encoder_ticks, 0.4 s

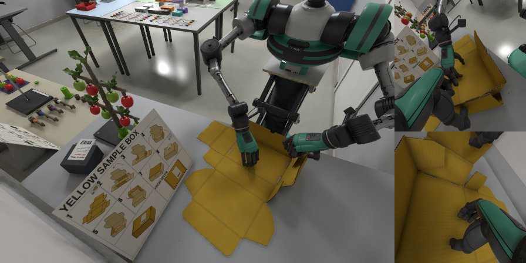R joints 77 25 -93 81 73 -39 0, 534 34 797, 1 0 -100, 52 85 0, 52, tips 15 13 124, 21 80 125, 4 81 125, -12 81 121, -28 83 109. L joints 47 42 -29 93 82 -90 -52, 502 198 912, 0 4 -100, -14 99 4, 33, tips 15 -11 108, 16 -75 107, 7 -44 74, -10 -41 66, -21 -39 59. Torso joints 253. Base. Camera 1005 168 1497, -49 -44 -75, -61 79 -6
2926,2334,986,2973,2884,1605,2050,52,15,13,124,21,80,125,4,81,125,-12,81,121,-28,83,109,2578,2521,1722,3103,2982,1027,1457,33,15,-11,108,16,-75,107,7,-44,74,-10,-41,66,-21,-39,59,253,0,0,2048

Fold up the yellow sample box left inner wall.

2913,2330,979,2959,2882,1618,2043,37,18,19,124,21,78,125,4,80,125,-12,81,121,-28,83,109,2587,2513,1751,3109,3022,1023,1470,31,16,-13,107,16,-75,108,7,-44,74,-10,-40,66,-21,-39,59,252,0,0,2048
